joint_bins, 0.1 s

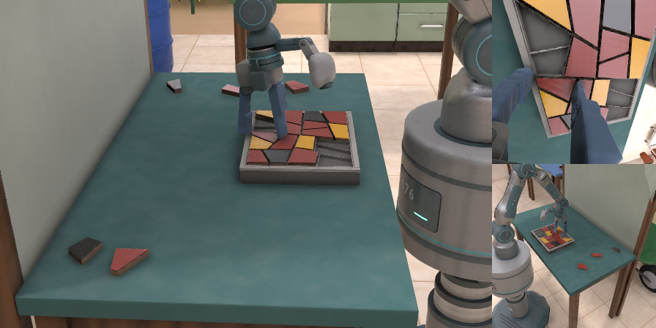R joints 23 23 122 6 45 -72, 405 -143 55, -14 14 -98, -69 70 19, 66. Torso joints 140. Base. Camera 870 1006 604, -29 -85 -45, -94 33 -2

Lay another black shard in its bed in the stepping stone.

130 126 127 128 130 130 188 128 128 128 128
